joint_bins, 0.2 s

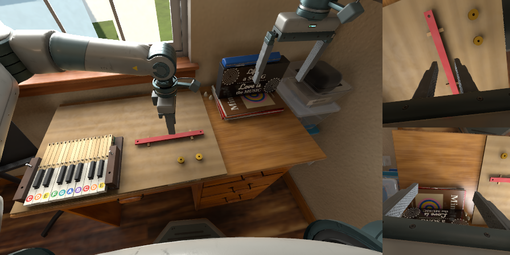R joints 109 55 -88 112 -73 102 -121, 527 -310 280, 0 0 -100, 0 100 0, 128. L joints 95 22 -98 115 -88 82 -1, 502 34 105, 0 0 -100, -100 6 0, 38. Torso joints 650. Base. Camera 130 -8 578, 61 -5 -79, -8 -100 0

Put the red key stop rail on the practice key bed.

128 128 128 128 128 128 128 255 125 123 127 122 125 127 145 76 128 128 128 128
